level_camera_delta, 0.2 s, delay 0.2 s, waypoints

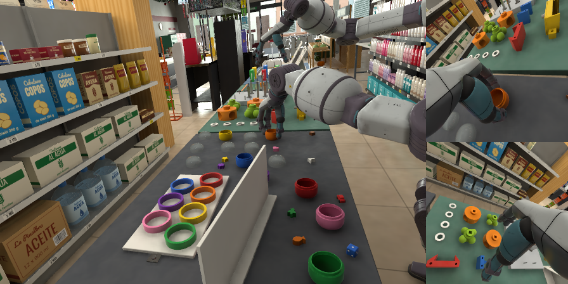R 266 130 1365, 0 100 0, -81 0 59, 119, tips 21 -14 152, 30 130 154, 6 130 155. L 193 369 1024, 0 100 0, 41 0 -91, 52, tips 22 -21 154, 30 -94 155, 6 -93 155. Base. Camera 402, -4 35 94, 99 12 0

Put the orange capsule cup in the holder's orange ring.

R500500500t500500500 L500480490500499501480t501481496i500513497m500507498 B500500500
